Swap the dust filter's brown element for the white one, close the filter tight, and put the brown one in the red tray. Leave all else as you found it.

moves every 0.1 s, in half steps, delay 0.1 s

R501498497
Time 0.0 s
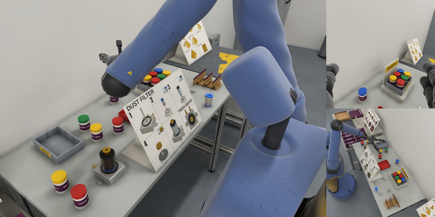C534 R463597492490517598599500510152t500408677i515590678m485590678e545504406

E490500
E466500
E438500
E422500
E426500
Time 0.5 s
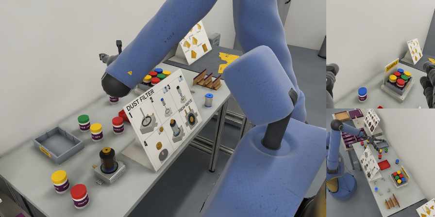C534 R463597492490517598599500510152t500408677i515590678m485590678e545504406

E451500
hold
hold
hold
hold
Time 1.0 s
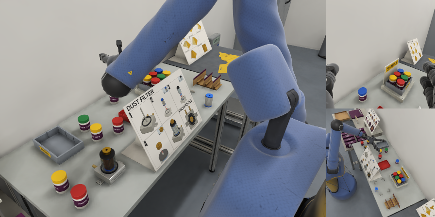C534 R463597492490517598599500510152t500408677i515590678m485590678e545504406

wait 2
R487504484491502505500t500504500i500496500m500496500
R474512475480502510500t500512500i500488500m500488500
R466518468474504513500t500511500i500489500m500489500
R463522466472506513500t500510499i500490499m500490499
R460524463469506514500t500507499i500490499m500490499
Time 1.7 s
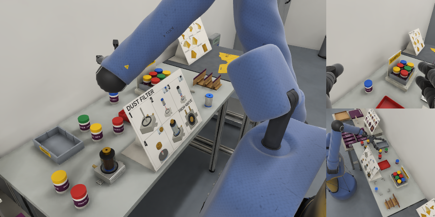C534 R457601486491531595599509507136t500420677i515578679m485578679e546503413

R461522462469506514500t500506500i500489500m500489500e503502541
R463522463469508514500t500506500i500488500m500488500e499506540
R464522462469508514500t500507500i500488500m500488500e495508545
R466522463467510512500t500508500i500488500m500488500
R467524461469510511500t500508500i500488500m500488500
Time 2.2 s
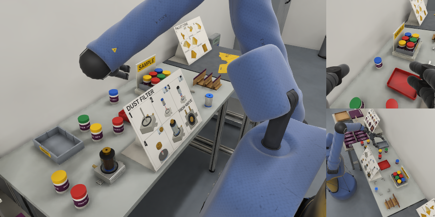C534 R445610475492559580597523492104t500432677i515558678m485558678e545505424

R468524462469510511500t500508500i500488500m500488500
R470522461469512511500t500509500i500488500m500488500
R473522461470514509500t500509500i500488500m500488500
R475524457470514509500t500510500i500488500m500488500
R476524456470514509500t500510500i500495500m500495500e490520548
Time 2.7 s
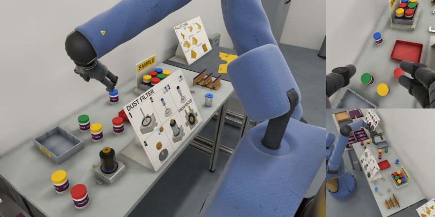C534 R438617465494577563593527475075t500444677i515542678m485542678e542510437

R479524455468514508500t500511500i500495500m500495500e490520548
R486524453469514506500t500512500e489524555
R491524450468516505500t500503500e490526561
R496526451469516504500t500513498i500488498m500488498
R497526449469516504500t500502500i500499500m500499500
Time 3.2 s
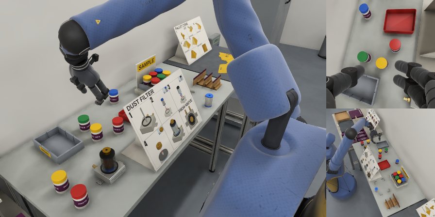C534 R434624452497592539586522454054t500458677i515535678m485535678e539515450

R498528448469518504500t500513497i500493498m500493498
R498528448469518501500t500499501i500506501m500506501
R498532448469518501500t500498501i500505501m500505501
R497534449470518499500
R499536456476514499500
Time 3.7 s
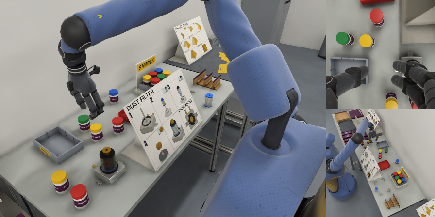C534 R433633438499599512576508436048t500464677i515534678m485534678e536526468

R499534466480516500500
R500520480489546501500
R502504494497580500500e490532533
R502498497498594499500
R502498497500596500500e489530524
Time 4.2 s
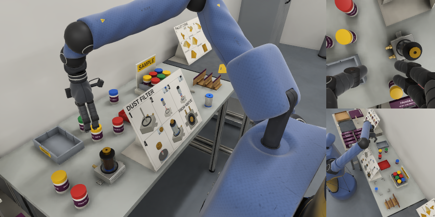C534 R433639432500600500539500408050t500463677i515535678m485535678e533536479

R501500498500596500500
R501498498500594500500
R502498497501596498500e486526517
R502500494501596498500
R502500494500592500500e488524516
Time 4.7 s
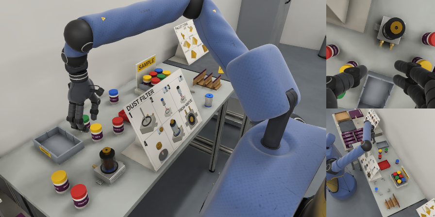C534 R434639432500600500449500414050t500463677i515535678m485535678e531543484

R502498497498586499500e498504503
R501496496500586500500e501492493
R501498493501590498500
R501498496500584500500e490520510
R498500499500550500500
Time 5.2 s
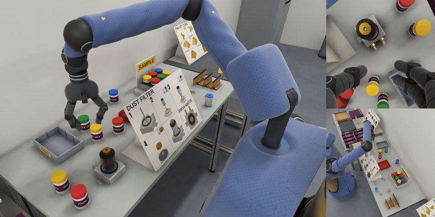C534 R434639431500600500402500482050t500463677i515535678m485535678e530545486

hold
R501498496
hold
R501498496500500500500
hold
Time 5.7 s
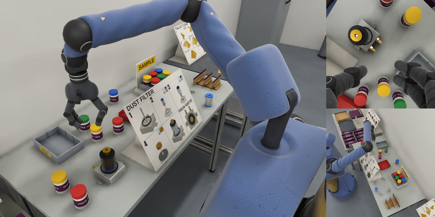C534 R434639431500600500400500496050t500463677i515535678m485535678e530546486

B495500500
B482500500
B467500500
B457500500
B455500500
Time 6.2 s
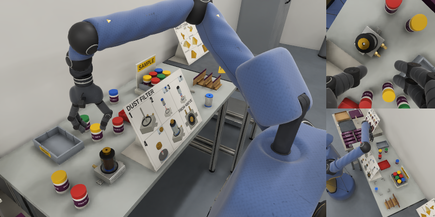C534 R444639422500600500400500496050t500463677i515535678m485535678e540545477

B461500500
B474500500
hold
hold
R497500500
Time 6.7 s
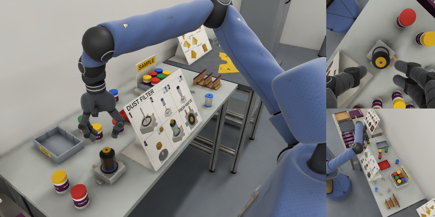C534 R451640415500600499400500496050t500463677i515535678m485535678e547546469

hold
hold
hold
hold
hold
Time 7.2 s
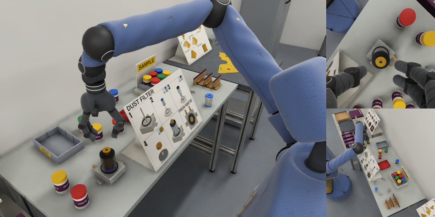C534 R452639415500600500400500496050t500463677i515535678m485535678e548546469

hold
hold
R503524500e505492497
R505550504t500504500i500496500m500496500e510482490
R504566501t500505500i500495500m500495500e506484487
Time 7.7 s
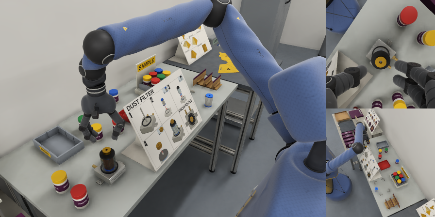C534 R452645416500600500400500496048t500464677i515535678m485535678e549543468

R501570498t500505500i500495500m500495500e494502498
R500560497i500498500m500498500e489520511
R501540498t500508498i500494499m500494499
R501518498t500503499i500497499m500497499
Rt500508497i500493498m500493498
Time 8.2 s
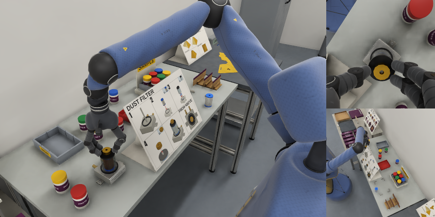C534 R452659416500600500400500496032t500473675i515527677m485527677e547545468

R501498496t500497501i500501501m500501501
Rt500501501i500498501m500498501
Rt500501502i500497501m500497501
Ri500495500m500495500
Rt500504500i500495500m500495500
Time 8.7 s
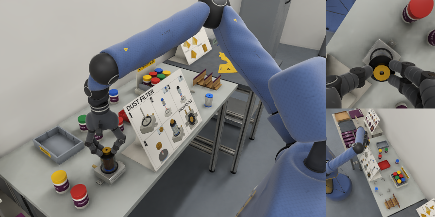C534 R452659416500600500400500496026t500475677i515523678m485523678e547546468

Rt500505500i500495500m500495500
Rt500501500i500495500m500501500
Rt500504499i500498499m500497499
Rt500510496i500493497m500491497
Rt500515494i500489496m500487496
Rt500512496i500491497m500490497
Rt500512496i500491497m500490497
Rt500514495i500490496m500489496
Rt500515494i500488496m500487496
Rt500517493i500487495m500486495
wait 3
R501496496
hold
hold
R501494496500456500500
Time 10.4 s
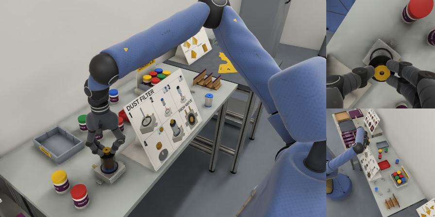C534 R452659416500600500400500492020t500478676i515520678m485521678e547546469

R501494496500414500500e506476479
R500494497502402501500
R500494497502400501500e507470475
R500494497500400500500
R498494496500402500500e507472472
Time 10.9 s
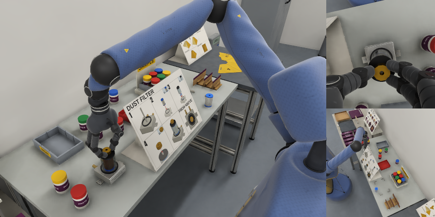C534 R452659416500600500448500415020t500478676i515519677m485521678e549538462

R498494496500402500500e508470468
R499494494500400500500e506470467
R499494494499400502500
R499494494499402502500e506472467
R499494494500402500500
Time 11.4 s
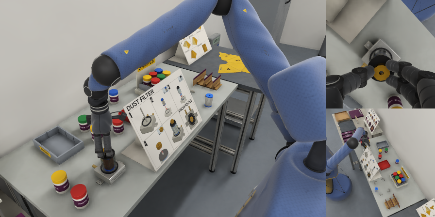C534 R452659416500600500530500405019t500478676i515519677m485520678e551529453

R498494493500400500500e502474458
R498494493499398502500
R501494493499396502500e503474457
R501494493500396500500
R501494493502396501500
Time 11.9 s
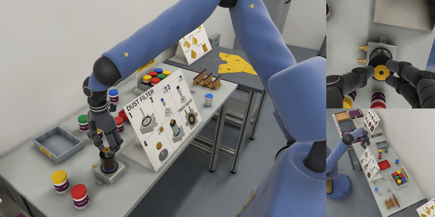C534 R451659416501600500596499472019t500477676i515519677m485519677e552522440

R501494493499398502500e502476453
R501494493499396502500
R501494493500396500500
R501494493500396500500e500482449
R502494491499396502500
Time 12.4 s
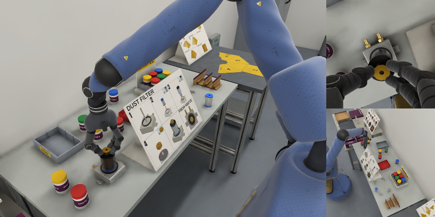C534 R452659415501600500576499565019t500478676i515519677m485519677e553515426

R503494492499396502500e501484447
R502494494499396502500e498486445
R502494494499398502500
R502494494499398502500
R502494494500398500500t500510497i500492498m500492498
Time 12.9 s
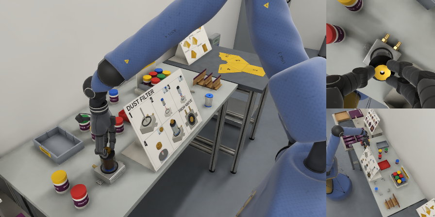C534 R452659415500600500487500599019t500479676i515520678m485520678e554511411

R501494496500402500500t500502500i500498500m500498500
R501494496499410502500t500499500i500501500m500501500e495498473
R501494496499446502500t500497499i500502499m500502499
R500496497500482500500t500496499i500503499m500502499
Rt500495500i500504499m500503499
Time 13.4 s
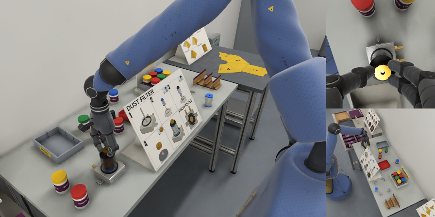C534 R452658415500600500431500572025t500476676i515523678m485524678e553510403

Rt500496501i500504500m500503500
R500498497500508500500t500497501m500503500e497504523
R500500497500542500500e503514584
R500500500500580500500m500501500e504528628
R500498503500598500500t500499500
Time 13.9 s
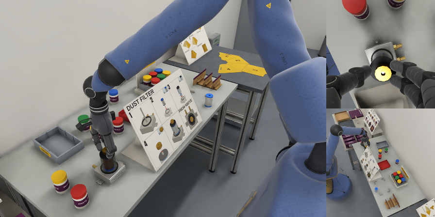C534 R452658415500600500457500590033t500472677i515527678m485528678e554513419

R498498499501602498500
R498496493501602498500
R498498493501602498500
R498500499500602500500
R497500500500602500500
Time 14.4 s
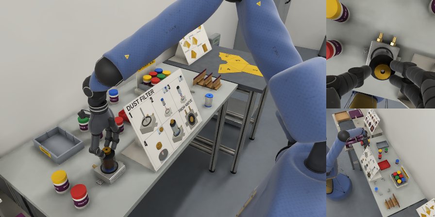C534 R452658415500600500552500585034t500471677i515527678m485528678e554519436

R498498499501602498500e488528541
R500498497501602498500
R500498497501602498500
R500500500501602498500e486530540
R500500500501602498500
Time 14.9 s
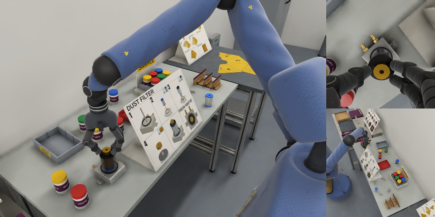C534 R451658416500600499600500502034t500471677i515527678m485528678e552527449

R500498497501600498500
R501500498501598498500e490532535
R501500498500596500500
R502500497501598498500e491532531
R501498498501598498500
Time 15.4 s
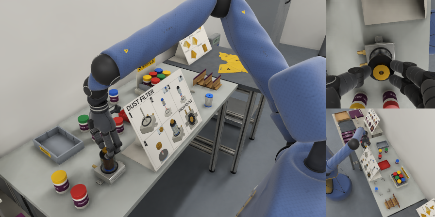C534 R452659416500600499559500420034t500471677i515527678m485528678e550535459

R500498497501598498500
R502500497501598498500e488532529
R502500497501596498500
R502498497500598500500e490530525
R502498497500598500500
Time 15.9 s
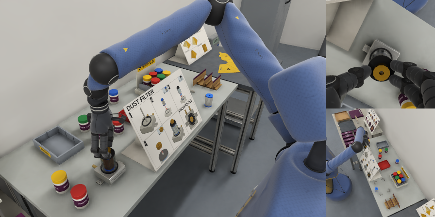C534 R452659416500600500469499405034t500471677i515527678m485528678e548544467

R502498497501596498500
R501500496501596498500e486530517
R501500496500594500500t500504500i500497500m500496500
R501498496500594500500t500505500i500496500e490528515
R501498496501592498500t500505500m500496500
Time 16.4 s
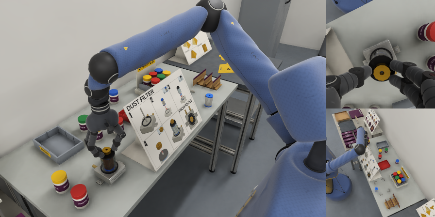C534 R453659416500600500403500476027t500475677i515524678m485525678e545552473

R501498496501560498500t500505500i500496500m500496500e492512504
R499498494500518500500t500505500i500496500m500496500e501492496
R500498497500474500500t500499500i500496500m500499500e509468479
R500498497500438500500t500505498i500498499m500497499e511464476
R500498497500418500500t500512495i500494497m500492497
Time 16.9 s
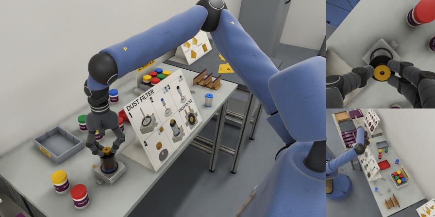C534 R452659416500600500404500471023t500476677i515522678m485523678e546547469

R500498500499408502500t500518493i500489496m500488496e509476482
R498496499499406502500t500518493m500488496
R498496499500408500500m500488496
R497496498500414500500e499490492
R497496498499414502500
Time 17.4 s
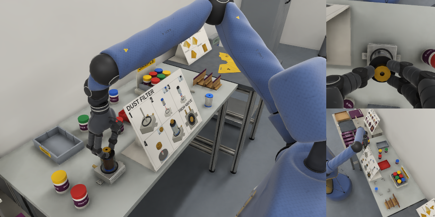C534 R452659416500600500460500408021t500478676i515520677m485522678e548541465

R498496496500408503500
R497496495502402501500e506472469
R497496495500402500500
R498496493500402500500e506470467
R498496493499402502500
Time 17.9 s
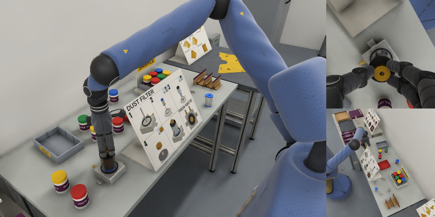C534 R452659417500600500549500413020t500478676i515520677m485522678e550534457

R498496493499402502500
R499496492500402500500e504472462
R499496492502402501500
R501494493499400502500e507472459
R502496491499398502500
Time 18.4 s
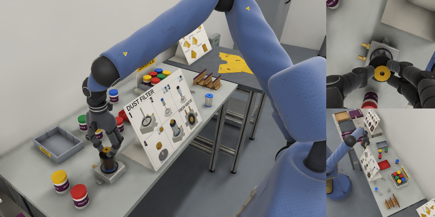C534 R451659416501600500599499490021t500478676i515520677m485522678e552525446

R502496491499398502500
R503494492500396500500e502474456
R503496492500396500500e501474450
R503496492499398502500e503476454
R505494494499396502500
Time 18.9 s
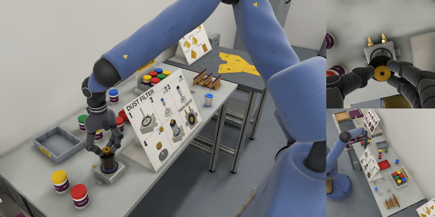C534 R451659415500600500563500578020t500479676i515521677m485522678e553518433

R504496495500398500500
R504496495500398500500
R505494497499398502500e501484450
R504494498499398502500t500511496i500493497m500491497
R504494498500398500500t500502499i500498499m500498499
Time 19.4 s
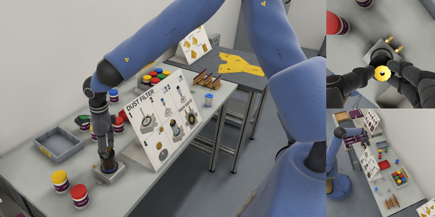C534 R452659415500600500469500595021t500479676i515521677m485523678e554512418

R501496498500406500500t500499500i500501500m500501500
R501496498500446500500t500498500i500502500m500502500
R501496498t500497500i500503500m500503500
Rt500497500i500503500m500504500
Ri500503500m500502500
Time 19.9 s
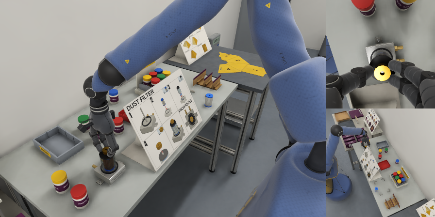C534 R452658415500600500431500573029t500474677i515525678m485526678e554511412

R500498497500510500500t500497500
R500498497500548500500e500520574
R501498498500586500500t500498500
R500500503500600500500i500501500
R498498496501602498500
